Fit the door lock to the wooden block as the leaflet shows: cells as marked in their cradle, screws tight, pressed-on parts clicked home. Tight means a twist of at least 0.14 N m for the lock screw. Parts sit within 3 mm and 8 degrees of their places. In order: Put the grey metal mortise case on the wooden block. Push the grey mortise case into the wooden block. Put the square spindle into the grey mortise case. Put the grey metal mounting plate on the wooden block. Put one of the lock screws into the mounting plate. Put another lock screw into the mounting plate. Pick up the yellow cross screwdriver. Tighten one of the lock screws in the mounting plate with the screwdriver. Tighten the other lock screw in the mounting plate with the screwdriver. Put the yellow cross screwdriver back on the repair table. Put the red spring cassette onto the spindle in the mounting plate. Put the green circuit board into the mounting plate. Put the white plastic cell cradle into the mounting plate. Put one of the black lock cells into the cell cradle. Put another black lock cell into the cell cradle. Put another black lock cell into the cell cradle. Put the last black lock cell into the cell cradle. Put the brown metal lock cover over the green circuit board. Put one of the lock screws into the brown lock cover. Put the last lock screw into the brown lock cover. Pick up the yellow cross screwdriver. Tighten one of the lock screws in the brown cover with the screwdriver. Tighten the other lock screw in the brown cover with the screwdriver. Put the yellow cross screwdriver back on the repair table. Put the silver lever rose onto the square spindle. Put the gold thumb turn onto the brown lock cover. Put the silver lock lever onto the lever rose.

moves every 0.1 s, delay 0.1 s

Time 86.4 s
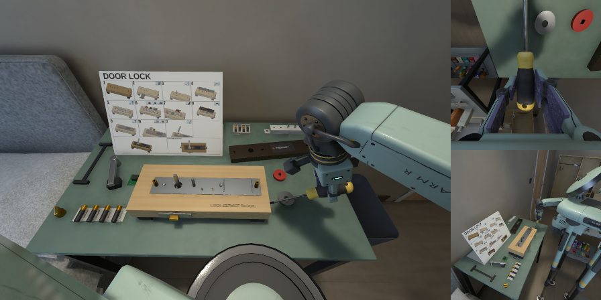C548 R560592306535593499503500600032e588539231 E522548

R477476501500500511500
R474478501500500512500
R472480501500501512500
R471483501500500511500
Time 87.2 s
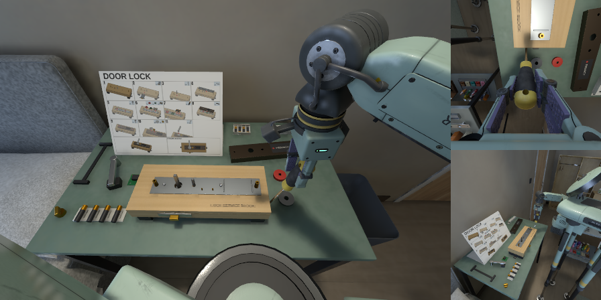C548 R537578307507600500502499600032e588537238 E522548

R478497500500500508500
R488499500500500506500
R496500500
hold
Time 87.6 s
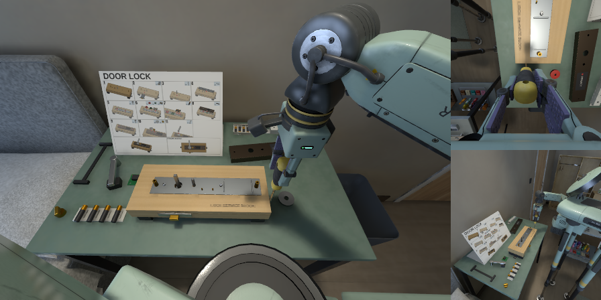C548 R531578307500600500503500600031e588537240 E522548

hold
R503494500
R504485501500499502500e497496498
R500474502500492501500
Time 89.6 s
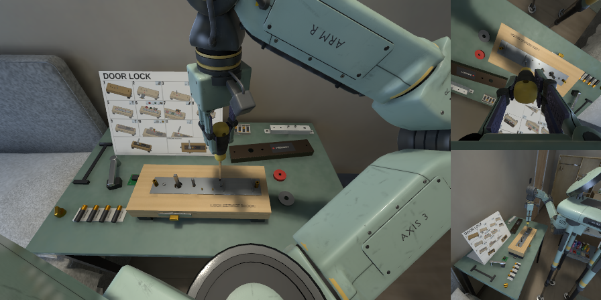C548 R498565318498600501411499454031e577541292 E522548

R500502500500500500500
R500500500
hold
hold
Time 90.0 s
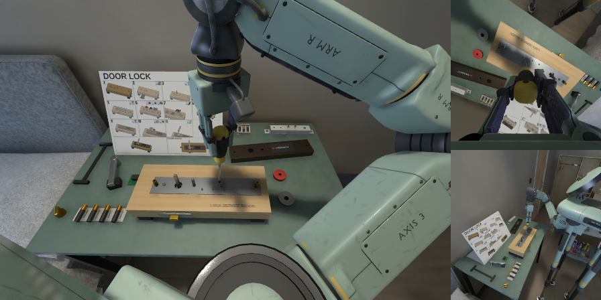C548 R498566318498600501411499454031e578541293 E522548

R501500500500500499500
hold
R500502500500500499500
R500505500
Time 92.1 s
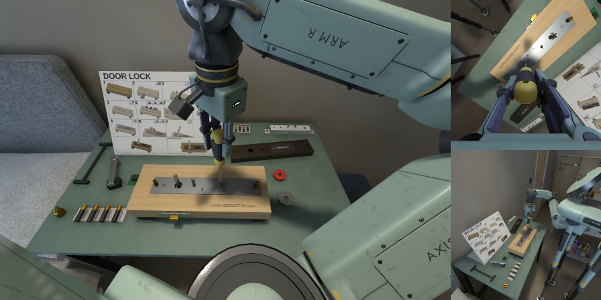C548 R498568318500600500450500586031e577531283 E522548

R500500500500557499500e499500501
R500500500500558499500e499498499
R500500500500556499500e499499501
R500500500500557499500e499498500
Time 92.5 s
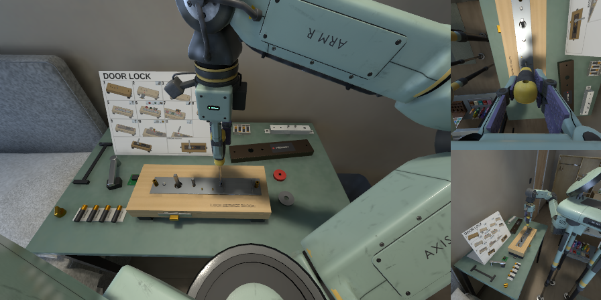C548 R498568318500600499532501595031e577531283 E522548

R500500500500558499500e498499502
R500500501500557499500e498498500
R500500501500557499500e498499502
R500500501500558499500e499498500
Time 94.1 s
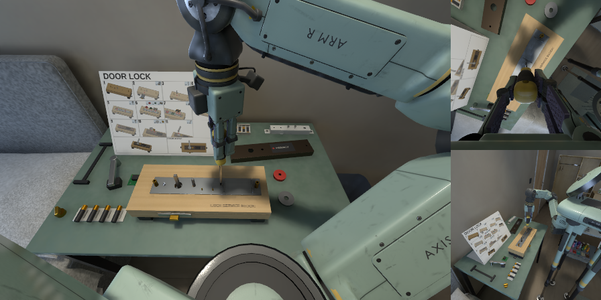C548 R498567318500600500548500412031e577531283 E522548

R500497499500455500500e499528530
R499500500499446500500e498526528
R499501500499443500500e498513515
R500500499500444500500e499500502
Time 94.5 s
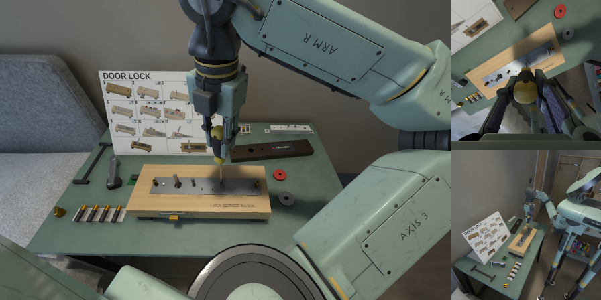C548 R497567318500600499595500469031e577540293 E522548

R500500499500444500500e500499500
R500500500500443500500e500499499
R500500500500442500500e500500500
R500499499500442500500e502499498
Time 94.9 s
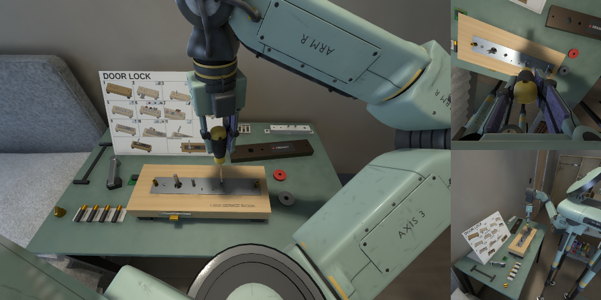C548 R497567318501600499586500551031e577540293 E522548

R500499499500442501500e501500499
R500500499500443500500e501499498
R501500500500444500500e500501500
R501500500499443500500e501500499
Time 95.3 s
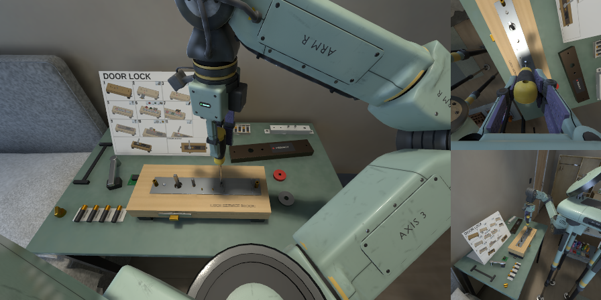C548 R498567318501600500507500600031e577540292 E522548

R501500500499443500500e501501500
R500500500500443500500e501499498
R500500500500444500500e502501499
R501500500500443500500e501500499
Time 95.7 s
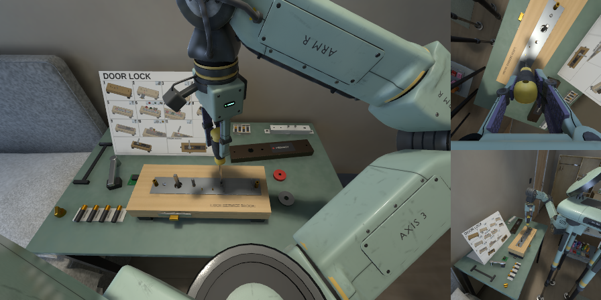C548 R498567318501600500437500578031e577540292 E522548

R501500501500443500500e501501500
R500499501500444500500e500500499
R500499500499443500500e500501500
R500500500499442500500e500499499
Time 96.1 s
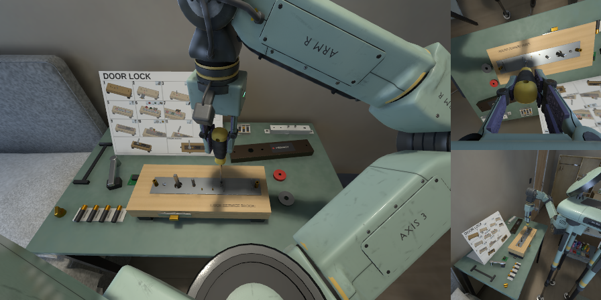C548 R498566318500600500400500493031e577540292 E522548

R500500501500448500500e502501500
R500503500500467500500e501499498
R500506500500493500500e502494491
R500505500500522500500e502486484
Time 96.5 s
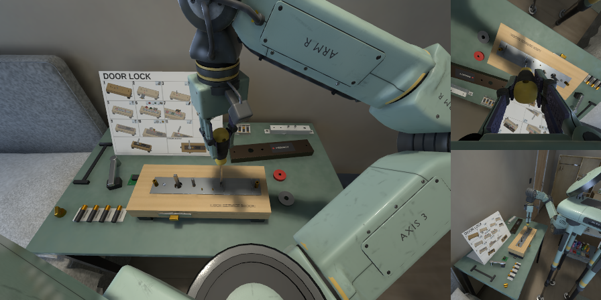C548 R498568318500600500410500456031e578539291 E522548

R500502500501545500500e501477476
R500502500501556499500e499475475
R500502500501557499500e499488488
R500502500501559499500e499495495
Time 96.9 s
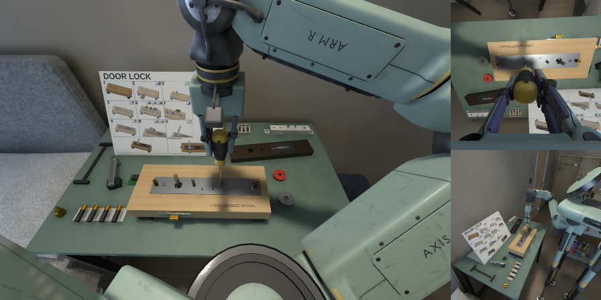C548 R498568318500600500404500529031e577531283 E522548

R500502500500557499500e500499500
R500502500501559499500e500499499
R500502500501558499500e500500501
R500502500500558499500e500498499
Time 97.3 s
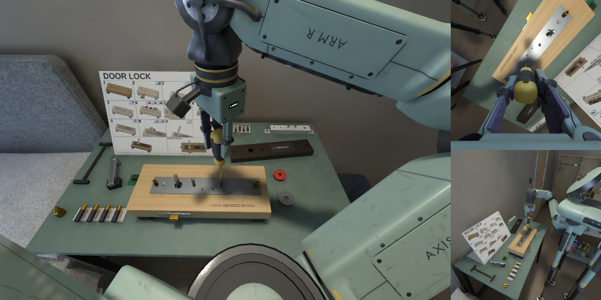C548 R498568318501600500458500591031e577531283 E522548

R500502500500559499500e500500501
R500502500500558499500e500500500
R500502500500559499500e500501502
R500502501500558499500e500499500
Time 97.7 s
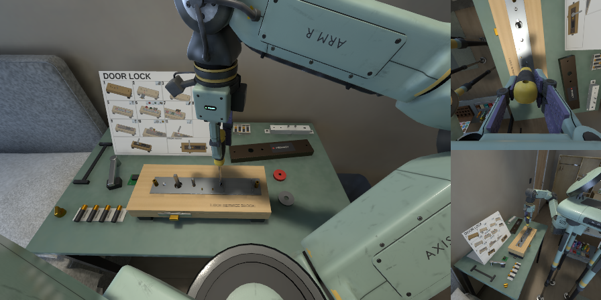C548 R497568318500600499552500586031e577531283 E522548

R500502501500558499500e500500501
R500502500500558499500e500500500
R500502500500558499500e500501501
R500502501500559499500e500499499
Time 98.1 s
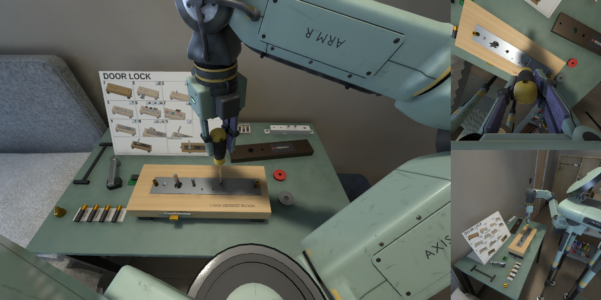C548 R497568318500600499596500528031e577531283 E522548

R501502501500558499500e501501501
R501502501500559499500e501501500
R501502500500559499500e501502501
R501502500500559499500e501500499
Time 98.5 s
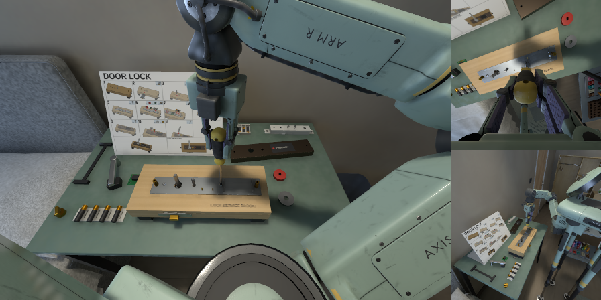C548 R497568318500600499584500445031e577531283 E522548

R501502500500554499500e501500499
R500502501500534499500e501501501
R500502500500513499500
hold
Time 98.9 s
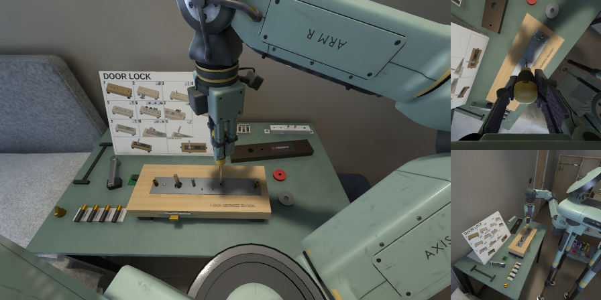C548 R497568318500600499547500411031e577531283 E522548

R501502500500501500500
hold
R500499500
R500496500500497499500
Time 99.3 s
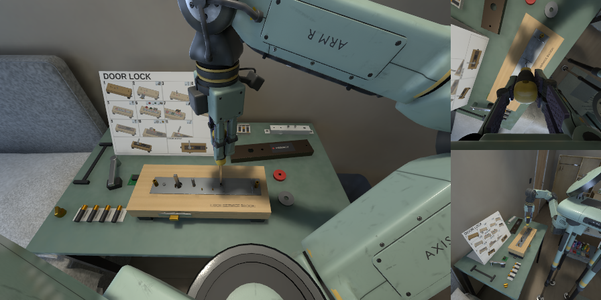C548 R498568318500600500547500412031e577531283 E522548

R500495500500477500500
R500497500500455500500
R499500500500446500500e498525527
R499500500500443500500e498514516
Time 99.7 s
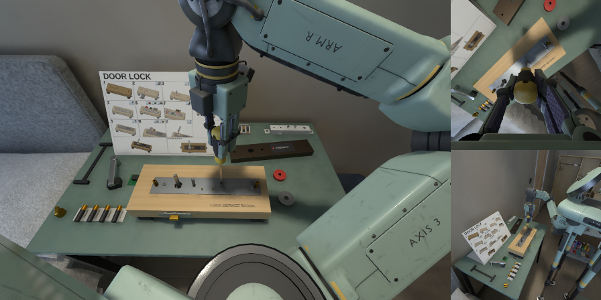C548 R497567318500600499591500459031e577539291 E522548

R500500499500443500500e499502503
R500500499500444500500e498499501
R500500499500443500500e499498499
R500500500500442500500e499499500
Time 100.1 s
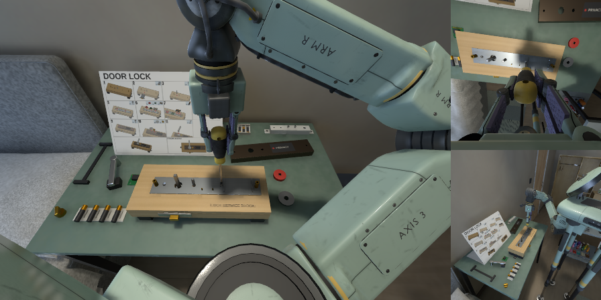C548 R497567318500600499595500532031e577540292 E522548

R500500499500443500500e500499499
R500500499500444500500e500500500
R501500500500443500500e500499499
R501500500499442500500e500500500
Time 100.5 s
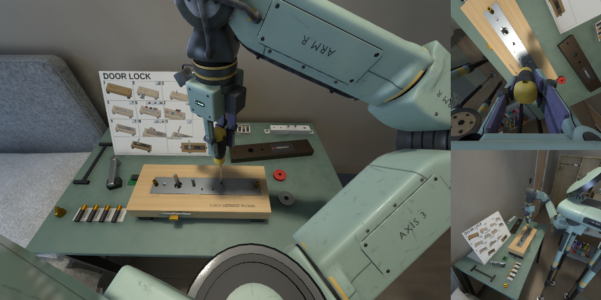C548 R498567318501600500538500593031e577540292 E522548

R501500500499444500500e500499499
R500500500500443500500e500500500
R500499500500444500500e501499498
R501499500500442500500e501501499
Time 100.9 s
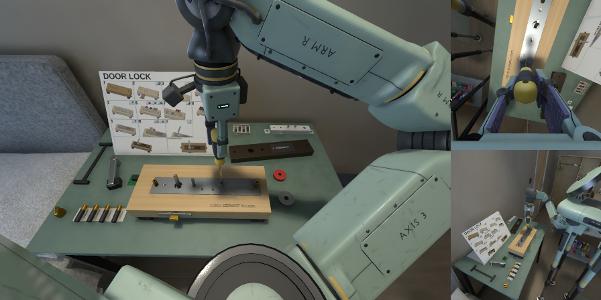C548 R498567318501600500455500589031e577539292 E522548

R501500500500443500500e501500499
R500500500500443500500e501501500
R500500500499443500500e501500499
R500500501499443500500e500501500
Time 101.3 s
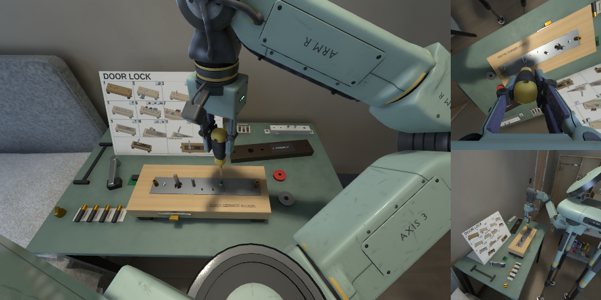C548 R498567318501600500403500524031e577540292 E522548

R500500501500444500500e501500499
R500500501500446500500e501502501
R500503500500468500500e501503501
R500506500500493500500
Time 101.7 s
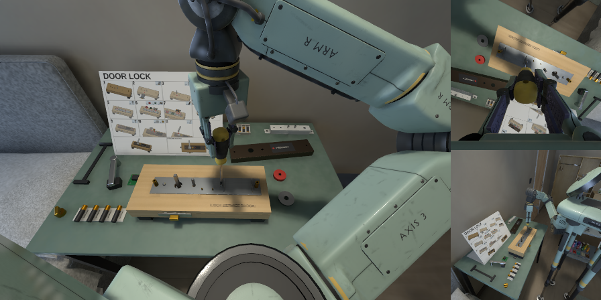C548 R498567318500600500410500456031e577541292 E522548

R500504500500522500500
R500502499500545499500e501470471
R500502499500555499500e499469469
R500502499500558499500e499485485
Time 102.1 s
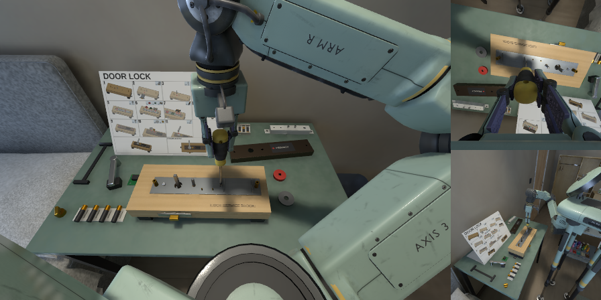C548 R498568318500600500400500507031e578532283 E522548

R500502500500558499500e499495496
R500502500500558500500e500500501
R500502500500557500500e500500500
R500502500500559499500e499500501
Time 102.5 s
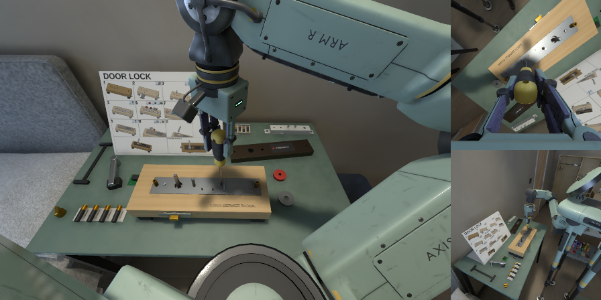C548 R498568318500600500441500581031e577531282 E522548

R499502500500558499500e500503504
R499502500500558499500e500501502
R500502500500558499500e500501502
R500502500500559500500e500500500
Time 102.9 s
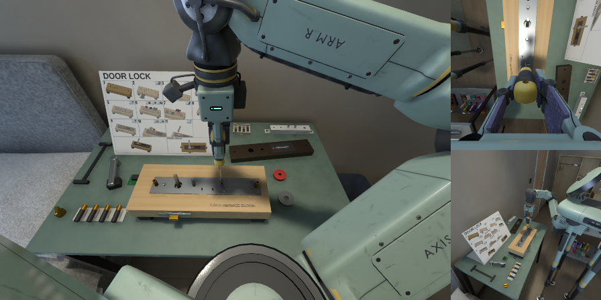C548 R498568318501600499522500598031e577531283 E522548

R500502500500558499500e500500501
R500502500500557499500e500500500
R500502501500558499500e501502502
R500502501500558499500e500499500
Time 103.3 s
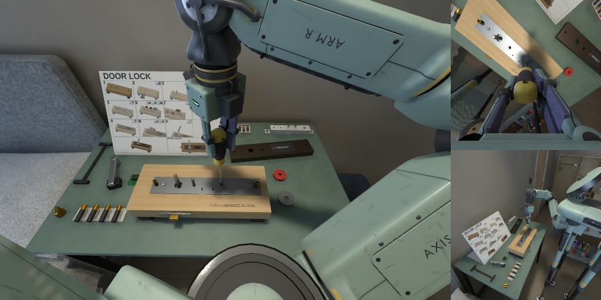C548 R497568318500600499588500548031e577531283 E522548

R500502501500558499500e500501501
R501502501500558499500e501501499
R501502501500558500500e500498497
R501502500500557499500e501500499
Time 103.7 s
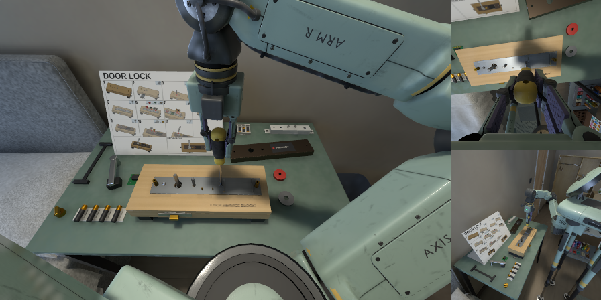C548 R497568318500600499594500465031e577531283 E522548

R500502500500558499500e500499499
R501502501500554499500e501500500
R501502500500535499500e501502501
R500502500500513499500
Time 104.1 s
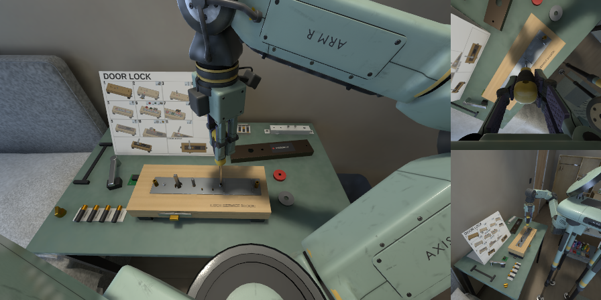C548 R498568318499600499548500412031e577531283 E522548

hold
hold
R501499500
R501496500500497500500
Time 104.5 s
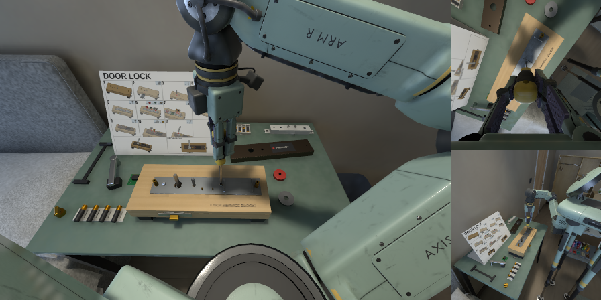C548 R497568318500600499546500411031e577531283 E522548

R500495500500477500500
R499496499500455500500
R499500500500445500500e498525528
R500501500500443500500e498514516
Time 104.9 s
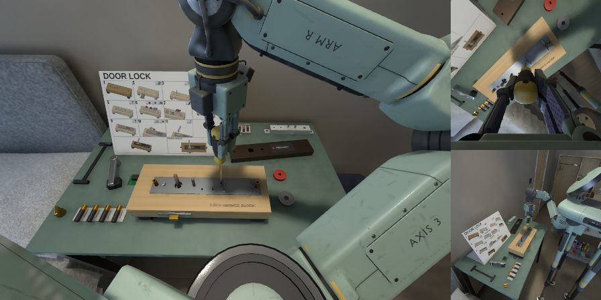C548 R497567318500600499586500449031e577539291 E522548

R500500499500443500500e499502504
R500500499500442500500e498499501
R500500500500443500500e499498499
R500500500500443500500e500500500
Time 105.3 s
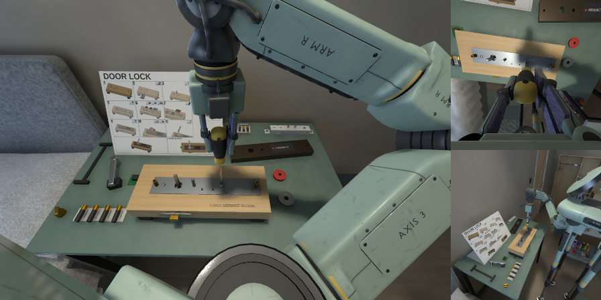C548 R497567318501600499595500532031e577540292 E522548

R500499499500444500500e501498498
R500500499500443500500e500500500
R500500499500442500500e501499498
R501500500499442500500e502501499
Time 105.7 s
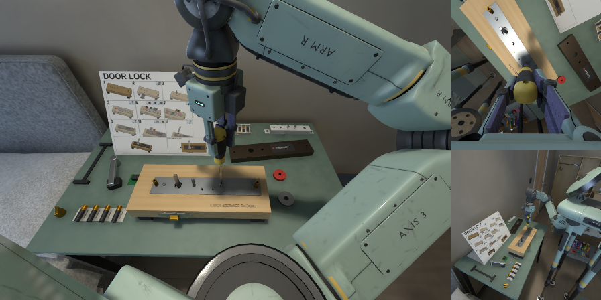C548 R498567318501600500528500596031e577539292 E522548

R501500500499442500500e501499498
R500500500500443500500e501501500
R500500500500444500500e501500499
R501500500500442500500e501501499
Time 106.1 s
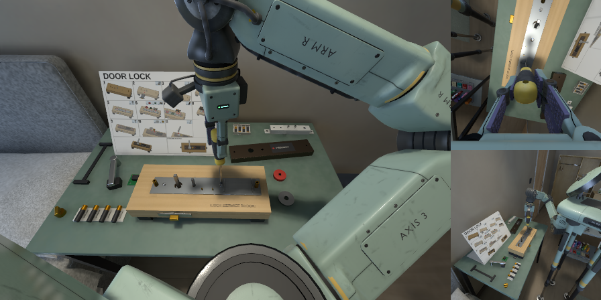C548 R498567318501600500456500590031e577540292 E522548

R501500500499442500500e501500498
R501499500499444500500e501501500
R500499501500443500500e501499499
R500500501500442500500e501501500
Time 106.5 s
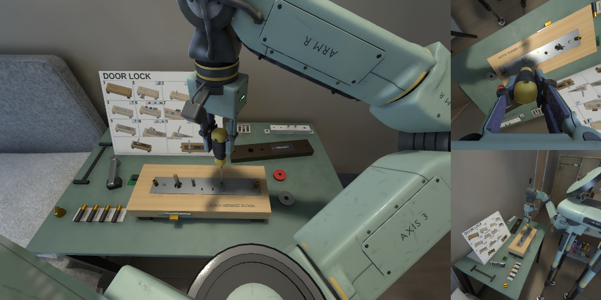C548 R498567318501600500403500524031e577540292 E522548

R500500500500444500500e500500499
R500500501500447500500e500502501
R500503501500467500500e501503501
R500506500500492500500
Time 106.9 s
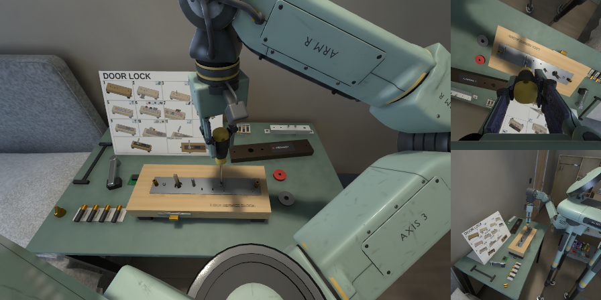C548 R498567318500600501410500456031e577541292 E522548

R500504499500522500500
R500503499500545499500e501470471
R500502499500556499500e499469470
R500502500500558499500e499485485
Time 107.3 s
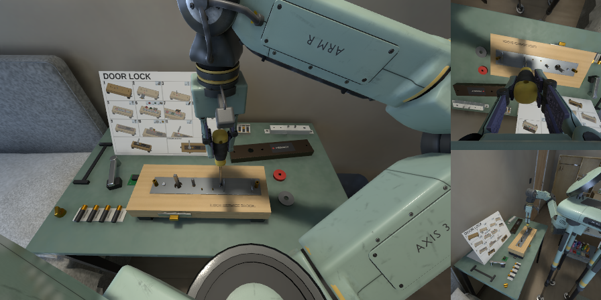C548 R498568318500600501400500508031e578532283 E522548

R500502500500558499500e499498499
R500502500500559500500e500500501
R500502500500558500500e500501502
R500502500500558499500e500500500
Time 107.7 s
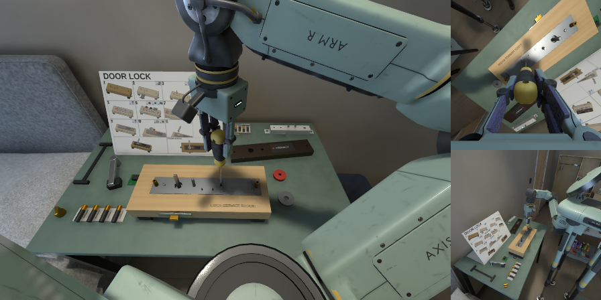C548 R498568318500600500440500580031e577531283 E522548

R500502500500558499500e499500501
R500502500500558499500e500500500
R500502500500558499500e500501502
R499502500500559499500e500499500
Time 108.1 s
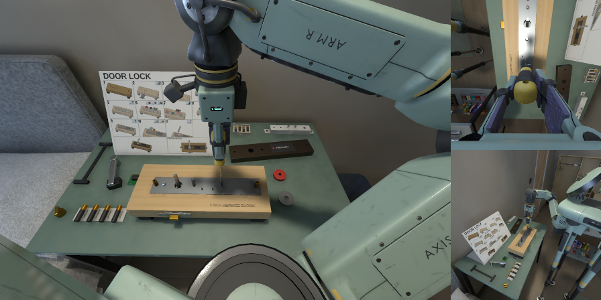C548 R498568318501600499522500598031e577531283 E522548

R500502500500558499500e500500501
R500502500500558499500e500500500
R500502501500558499500e500500501
R500502501500558499500e500499500
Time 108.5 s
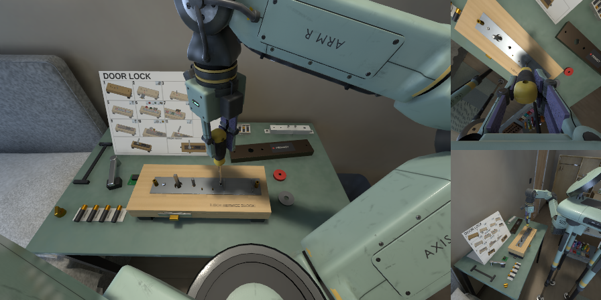C548 R497568318500600499588500548031e577531283 E522548

R500502501500558499500e501501501
R501502501501557499500e501501500
R501502501500558499500e501502501
R501502501500559499500e501501499
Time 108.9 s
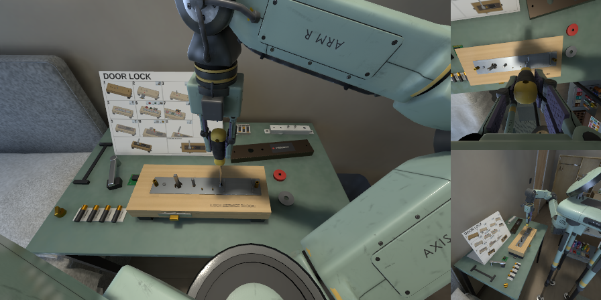C548 R497568318500600499593500464031e577531283 E522548

R501502500501558499500e500498496
R501502500501555499500e501499497
R501502500500535499500e501500500
R500502501
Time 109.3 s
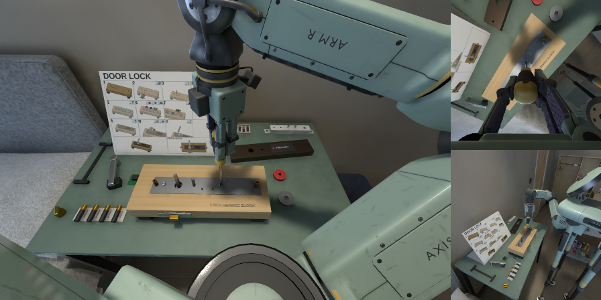C548 R498568318499600499547500411031e577531283 E522548

hold
hold
R501499500
R501496500500497500500
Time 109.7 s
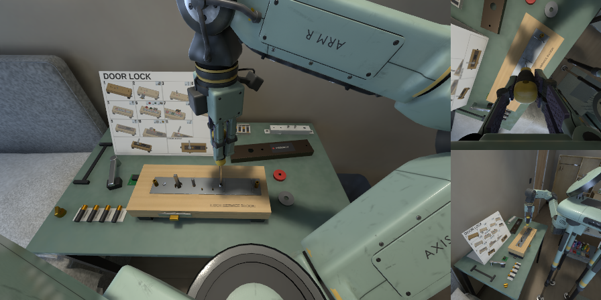C548 R498568318500600499546499411031e577531283 E522548

R500495500500477500500
R499496499500455499500
R499500500500446500500e499524526
R500501500500443500500e499515515
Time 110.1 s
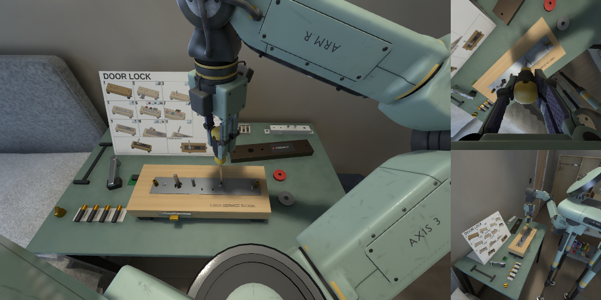C548 R497567318500600499591500458031e577539291 E522548

R500500499500444500500e500503503
R499500499500443500500e499500501
R500500500500443500500e500498499
R500500500500442500500e500500500
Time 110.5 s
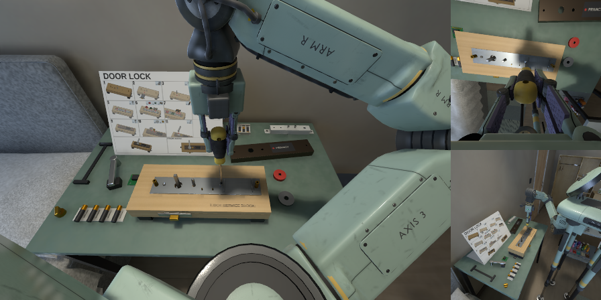C548 R497567318501600499595499532031e577540292 E522548

R500499499500444500500e500502502
R500500499499443500500e500501501
R501500499499443500500e501501500
R501500499500443500500e501499497
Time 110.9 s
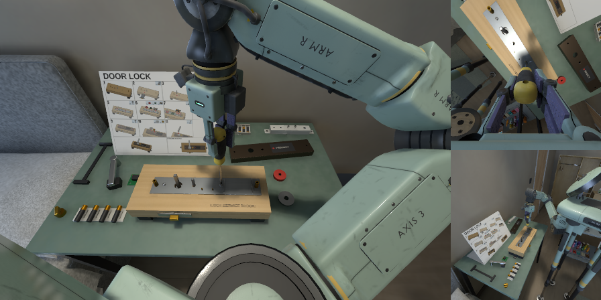C548 R498567318501600499539500592031e577540293 E522548

R501500500500442501500e501500498
R500500500499444500500e501499499
R500500500500443500500e500501501
R501500500500444500500e501500498
